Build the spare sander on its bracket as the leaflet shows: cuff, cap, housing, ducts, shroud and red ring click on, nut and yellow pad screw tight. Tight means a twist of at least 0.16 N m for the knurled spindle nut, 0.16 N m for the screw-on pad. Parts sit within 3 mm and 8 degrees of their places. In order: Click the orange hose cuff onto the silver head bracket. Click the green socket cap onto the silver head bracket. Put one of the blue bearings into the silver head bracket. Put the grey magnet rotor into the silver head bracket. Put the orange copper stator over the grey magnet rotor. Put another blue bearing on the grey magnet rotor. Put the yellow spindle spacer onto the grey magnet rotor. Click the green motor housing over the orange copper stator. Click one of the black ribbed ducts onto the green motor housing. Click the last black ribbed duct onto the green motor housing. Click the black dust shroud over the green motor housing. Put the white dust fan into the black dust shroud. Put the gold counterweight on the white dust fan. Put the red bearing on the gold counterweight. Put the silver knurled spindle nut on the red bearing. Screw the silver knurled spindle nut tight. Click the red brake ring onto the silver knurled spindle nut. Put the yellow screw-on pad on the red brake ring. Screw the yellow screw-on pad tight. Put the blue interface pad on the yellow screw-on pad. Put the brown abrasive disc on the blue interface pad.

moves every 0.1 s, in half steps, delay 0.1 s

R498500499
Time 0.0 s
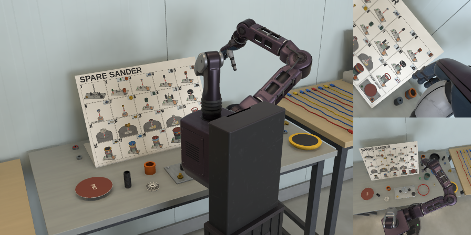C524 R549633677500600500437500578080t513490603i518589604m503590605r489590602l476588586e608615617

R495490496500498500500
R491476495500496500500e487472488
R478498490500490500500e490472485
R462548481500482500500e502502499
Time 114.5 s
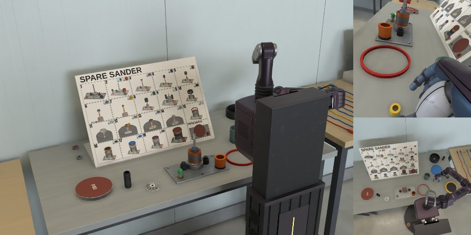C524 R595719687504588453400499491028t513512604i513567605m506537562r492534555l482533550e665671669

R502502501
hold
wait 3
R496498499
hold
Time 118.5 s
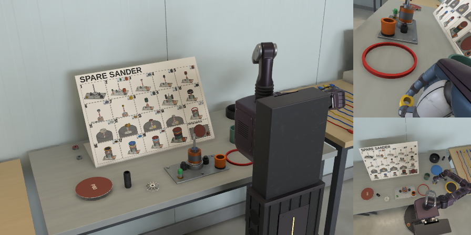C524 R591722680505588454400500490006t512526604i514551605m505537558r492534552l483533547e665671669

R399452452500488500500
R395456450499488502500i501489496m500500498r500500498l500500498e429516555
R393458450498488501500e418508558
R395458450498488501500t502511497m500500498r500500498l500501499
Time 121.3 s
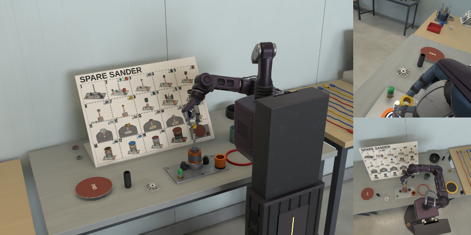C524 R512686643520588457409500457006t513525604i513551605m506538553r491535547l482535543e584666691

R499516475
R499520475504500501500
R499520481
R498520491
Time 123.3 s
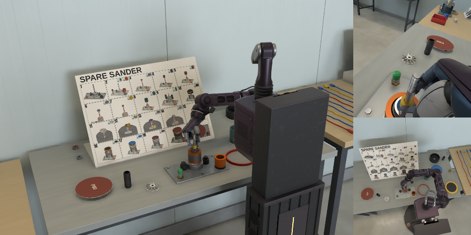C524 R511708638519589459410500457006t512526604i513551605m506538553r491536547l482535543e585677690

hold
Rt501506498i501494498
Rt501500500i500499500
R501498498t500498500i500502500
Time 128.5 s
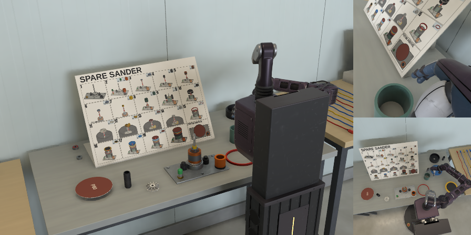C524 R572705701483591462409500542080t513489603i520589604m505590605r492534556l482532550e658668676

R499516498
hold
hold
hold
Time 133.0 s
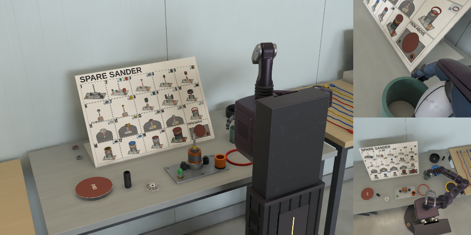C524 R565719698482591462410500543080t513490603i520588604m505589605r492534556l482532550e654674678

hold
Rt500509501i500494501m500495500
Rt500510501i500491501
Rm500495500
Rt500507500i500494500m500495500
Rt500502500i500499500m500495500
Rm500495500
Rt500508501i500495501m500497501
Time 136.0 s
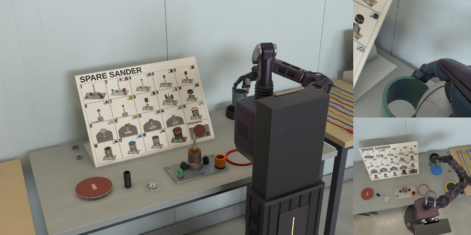C524 R572684726466590474440500580065t513502605i521580605m505580605r492534548l482534544e652661681

R509452542500524500500
R504474522500514500500
R500488508
hold
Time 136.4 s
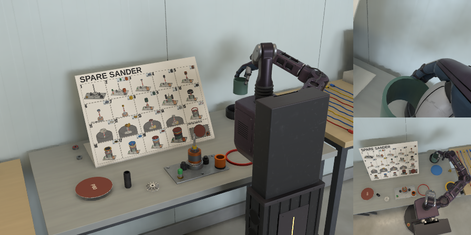C524 R574672738461590481457500590065t513502605i521580605m505580605r492534548l482534544e648657684

hold
hold
Rt504536494i497479500r500501499l500501499
hold
B498504500
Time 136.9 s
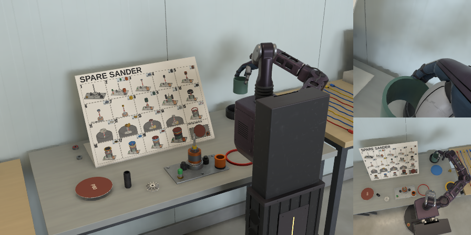C524 R574671738461590482457500590065t513502605i520580605m505580605r492535547l482534543e648657684

B493510500
B488518500
B483526500
B478534500
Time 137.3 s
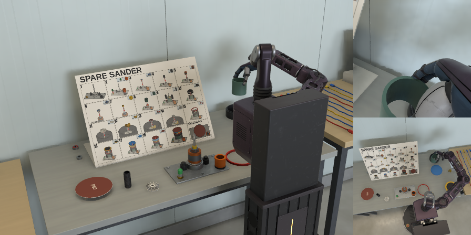C524 R571672733461590482457500590065t514502605i519580605m505580605r492535547l482535543e646657680

B474540500
Rt501536494i499479500m501483499r499501500 B471546500
B468551499
B464555499
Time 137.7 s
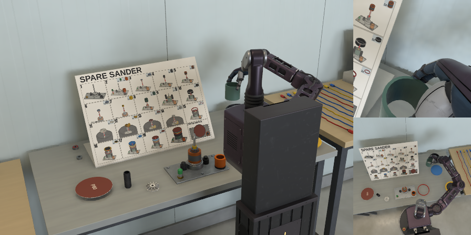C524 R560672716461590482457500590065t514502605i520580605m505580605r492535547l482535543e636657664

B462558500
B460561500
B460563500
B460562500
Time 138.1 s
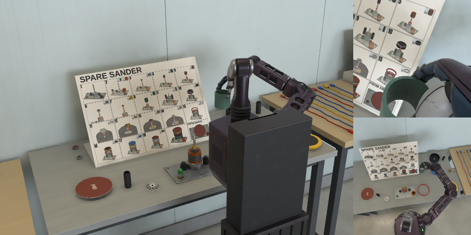C524 R545672691461590482458500591065t513502605i520580605m505580605r491536547l482535543e621657640

B461561500
B462559500
B463556500
B465552500
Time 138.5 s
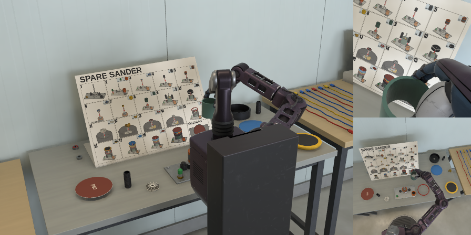C524 R529671666462591482457500590065t513502605i520580605m505580605r491536547l482535543e605657614

B468548499
B473543499
B477537500
B481530500
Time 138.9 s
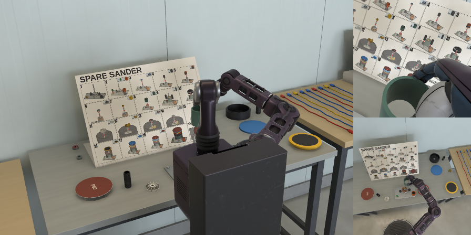C524 R518671646461591482458500591065t513502605i520580605m505580605r491536547l482535543e593657594

B486522500
B491514500
B496506500
hold
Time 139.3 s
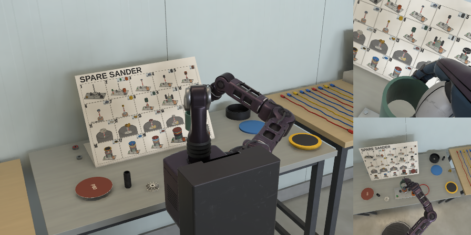C524 R512671638462591482458500591065t513502605i520580605m505580605r491536547l482535543e587657584

hold
hold
hold
hold
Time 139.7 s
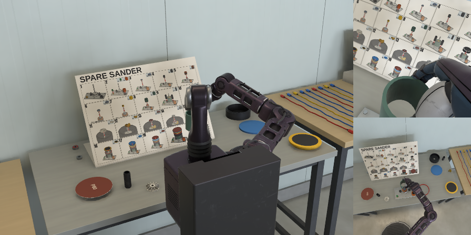C524 R513672638461590482458500591065t513502605i520580605m505580605r491536547l482535543e587657583

hold
hold
R502510501
R503526503500502500500
R504552501
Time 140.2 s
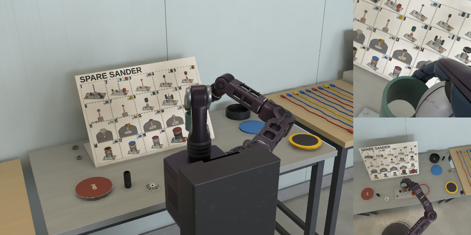C524 R513673638461591482458500591065t513502605i520580605m505580605r491536547l482535543e587657583

R501570498
R499578498
R499574498
R499556498
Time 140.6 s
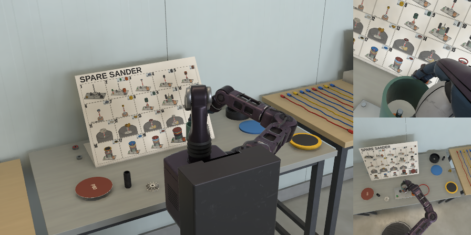C524 R513687639461590482458500591065t513502605i520580605m505580605r491536547l482535543e589662582

R499536498
R499518498
hold
hold
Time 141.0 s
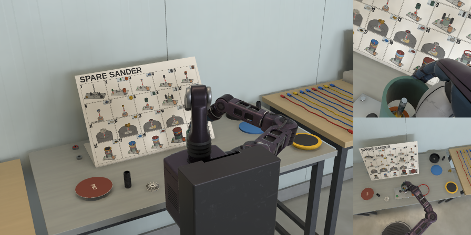C524 R513694639461590482458500591065t513502605i520580605m505580605r491536547l482535543e590665581

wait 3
R499496498
hold
R497496497
hold
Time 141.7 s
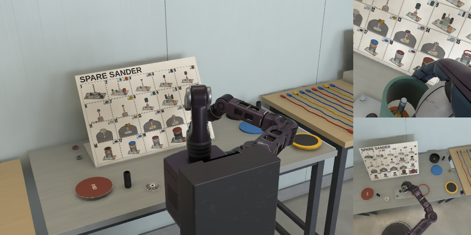C524 R513694639461590482458500591065t513502605i520580605m505580605r491536547l482535543e590665581

hold
hold
R498508491501500496500
R495518488502500494500
R495524488
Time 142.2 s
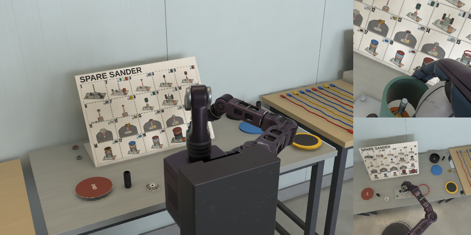C524 R513694638462591482458500591065t513502605i520580605m505580605r491536547l482535543e590665581

R496520493
R499514498
R501508498
hold
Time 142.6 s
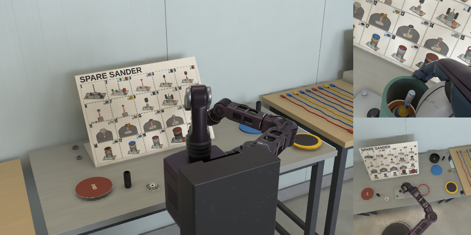C524 R512698637464592483458501591065t513502605i520580605m505580605r491536547l482535543e590667581

R499500498
hold
hold
R499508498t502539492i498478500m500481498
R499520498t502540492i498477500
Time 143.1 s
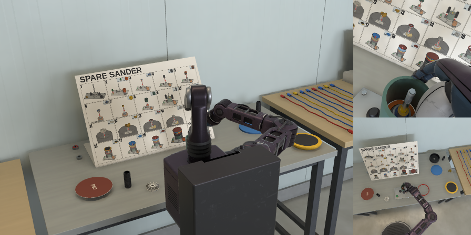C524 R512699637464592483458501591065t513502605i520580605m505580605r491536547l482535543e590667581

R499538498
R501552498m500480498
R501550498e503510497
R499542498
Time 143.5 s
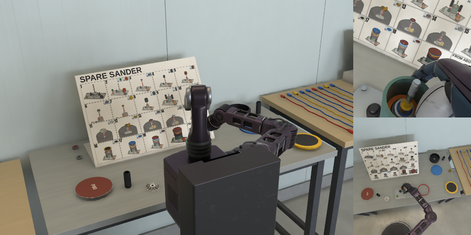C524 R512706637464592483458501591065t512502605i520580605m505580605r491536547l482535543e590669581

R499526498
R499522498
R501520498
R499524498
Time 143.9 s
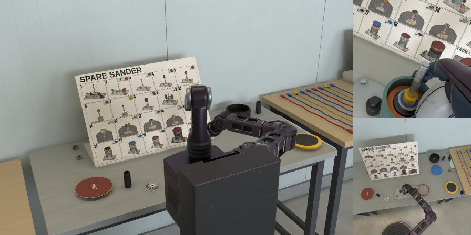C524 R512712637463591483458500591065t513502605i520580605m505580605r491536547l482535543e590671580

R499528498
R499528498t502541492
hold
hold
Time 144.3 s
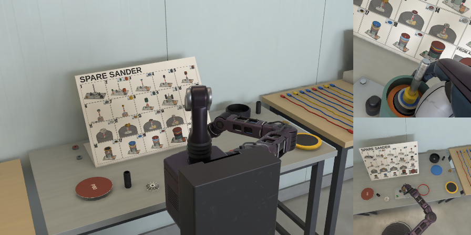C524 R513712637462591484458499591065t514502605i521580605m506580605r491536547l482535543e590671580

R497522497
R497516497
R497508497
R499498498
R499494498
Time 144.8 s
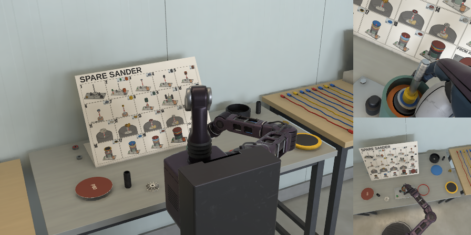C524 R513712637463591483458500591065t514502605i520580605m506580605r491536547l482535543e590671580

R499492498
R499492496
R499492498
hold
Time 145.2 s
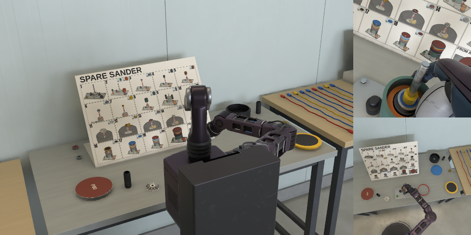C524 R512712637464592482458501591065t513503605i520580605m505581605r491536547l482535543e590671580

hold
Rt502521499i500489501m500490500
Rt501500500i501500500m500500501
R499494496t500498500i500502500m500502500
Rt500496500i500504500m500504500
Rt500489498i500507499m500508499r500500501l500500501
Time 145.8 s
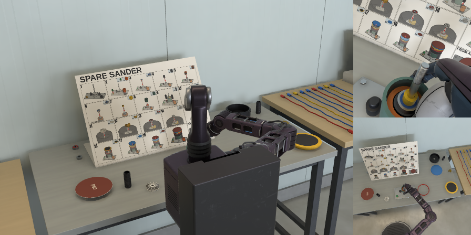C524 R512711637463591483459500591070t512500604i520582605m505583606r491536547l482535543e590671580

Rt501489498i500506499m501508499r501498503l500499504
Rt500493499m501505500r500498505l500499503
Rt500498500i500501500m501500500r500499503l501499505
Rt500501501m500498500r500500502
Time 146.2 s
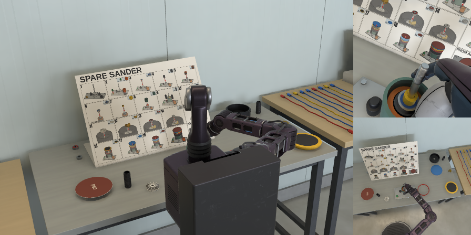C524 R512711637463591483458500591080t512489603i520589604m505591605r492534551l481534546e590670580

Rr500500502l501499503
Ri500499500l500499502
R498500499r500500502l500500501
R498492499r500500502l500500501
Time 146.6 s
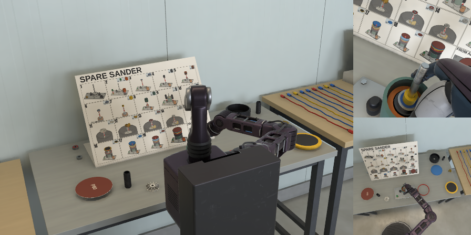C524 R512711637464591483458501591080t513490604i520588605m505588605r492534553l482533549e590670580

R499476498
R499448498r500500502
R497422497r500500501
R486414490503496497500
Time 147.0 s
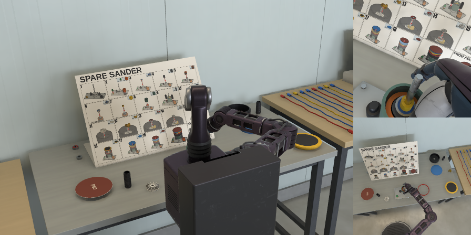C524 R512705637463591483459500591080t513490604i520588604m505588605r492534555l482533550e590669581

R468422481506490493500
R444448470509482490500
R423470462514476487500e457480528
R409488454517472484500e448486529
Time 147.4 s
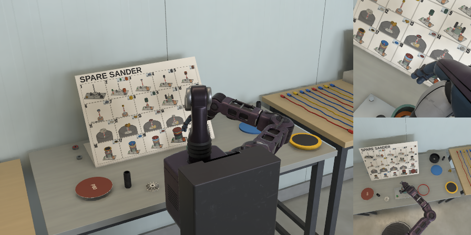C524 R505691633469594484451498587080t513490604i520588604m505588605r492534555l482533550e587665583

R406496451517472484500
R404502449517472484500
R404510449517470484500
R402520448517470484500
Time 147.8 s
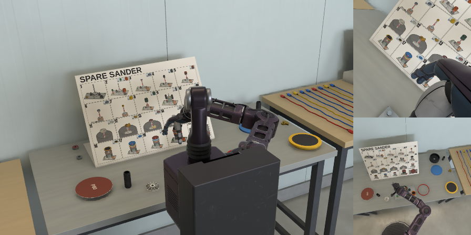C524 R487691624483598491435495575080t513490604i520588604m505588605r492534555l482533550e575663589

R406528451517472484500
R406536449517472484500
R406542449517472484500e409502512
R408546450517472484500
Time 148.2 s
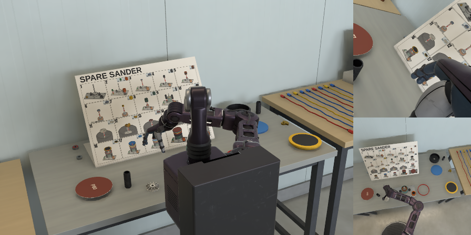C524 R468697615495600500420496560080t513490604i520588604m505588605r492534555l482533550e558663594

R412544451517472484500
R425540457514476487500
R444528468511482491500
R468516481507490496500
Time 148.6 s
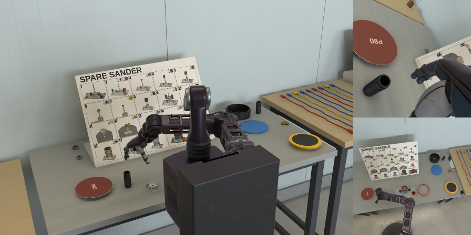C524 R452706607505599510411500545080t513490604i520588604m505588605r492534555l482533550e540665595

hold
hold
hold
hold
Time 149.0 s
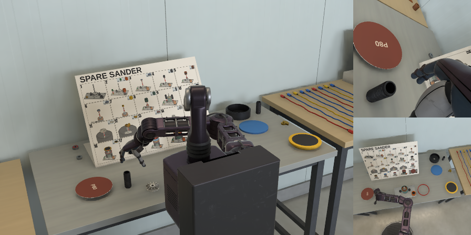C524 R450708606506599513409500542080t513490604i520588604m505588605r492534555l482533550e536666594

R491506495t500505501i500494501m500494500
R481512493t500511501i500485501m500488500
R470524488t500514501i500486501m500488500
R465534484t500512500i500488500m500488500
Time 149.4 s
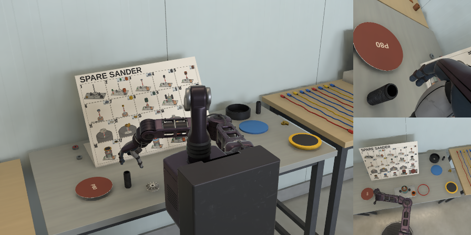C524 R447709605506599513409500542068t513498605i520578606m505580605r492534555l482533550e534666594

R470540488t500510500i500491500m500488500
R483540493500500500500t500504500i500496500m500495500
R495532496t500505500i500496500m500495500
R499520496
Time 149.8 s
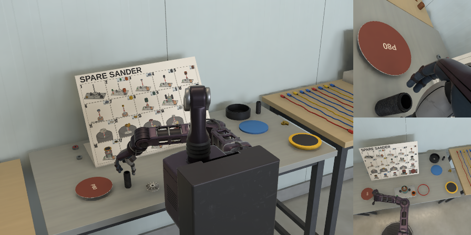C524 R443717603506599513409500542047t513508605i520568606m505569605r492534555l482533550e529671592

R499510496m500497500
Rt500502500i500498500
Rt500509499i500495499m500495499r500500498l500500499
Rt500502500i500498500m500498500r500500499l501500500
